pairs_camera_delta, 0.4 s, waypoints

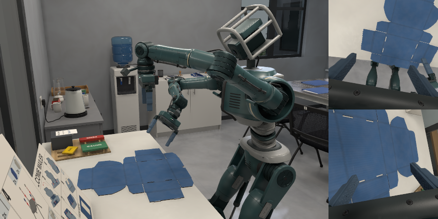R -28 135 1427, -51 83 -24, -74 -56 -36, 110. L -67 -21 1160, 2 97 26, -21 -25 94, 110. Base. Camera 635, -2 -97 -26

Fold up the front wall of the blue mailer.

R: position x=+37 y=+25 z=+41 rotation rx=+13.2 ry=+12.1 rz=-4.2 | L: position x=+0 y=+0 z=+0 | base forward=+0 left=+0 turn_left=+0.0
